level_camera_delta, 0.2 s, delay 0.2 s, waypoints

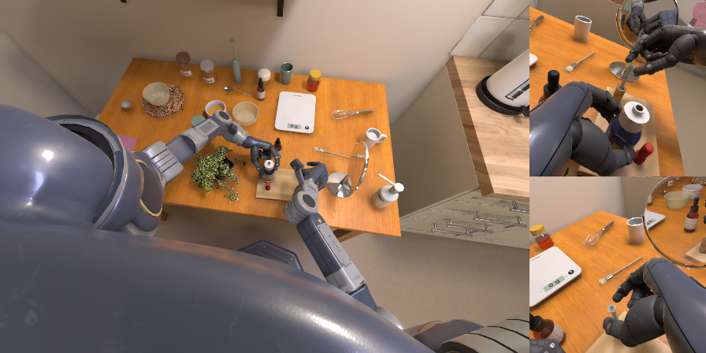R 137 663 334, -26 71 66, 93 0 37, 12, tips 15 27 124, 15 66 126, 6 43 74, -10 40 66, -21 39 60. L 15 708 346, 30 56 -77, -93 0 -36, 37, tips 15 -19 124, 24 -71 125, 6 -71 125, -10 -43 56, -22 -42 50. Base. Head 22 66. Camera 783, 0 91 41, 100 0 0

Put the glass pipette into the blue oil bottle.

R500499500499499499489t500506500i500491500m500500499r500500500l500500499 L500500500500499500486t503462487i498518495m499517494r500501500l500500500 B500500500 E500500
